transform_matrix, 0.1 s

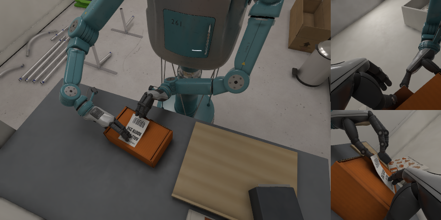R 555 -151 818, 12 36 -92, 18 91 38, 96, tips 15 -22 117, 21 116 119, 4 116 119. L 475 -77 873, 94 -18 -28, -27 5 -96, 21, tips 15 -28 124, 21 -63 126, 4 -64 125. Base. Camera 784 156 1499, -49 -20 -85, -34 94 -3
right matrix: -0.976 0.181 0.122 0.555 0.214 0.908 0.361 -0.151 -0.046 0.379 -0.924 0.818; gripper: 0.096; thumb: 0.015 -0.022 0.117; index: 0.021 0.116 0.119; middle: 0.004 0.116 0.119
left matrix: -0.190 -0.271 0.944 0.475 -0.982 0.054 -0.182 -0.077 -0.002 -0.961 -0.276 0.873; gripper: 0.021; thumb: 0.015 -0.028 0.124; index: 0.021 -0.063 0.126; middle: 0.004 -0.064 0.125
base: 0.000 0.000 0.000

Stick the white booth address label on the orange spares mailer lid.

right matrix: -0.976 0.182 0.123 0.555 0.215 0.908 0.360 -0.151 -0.046 0.377 -0.925 0.810; thumb: 0.015 -0.023 0.117
left matrix: -0.190 -0.270 0.944 0.475 -0.982 0.054 -0.182 -0.077 -0.002 -0.961 -0.276 0.873; thumb: 0.015 -0.028 0.125; index: 0.021 -0.064 0.125
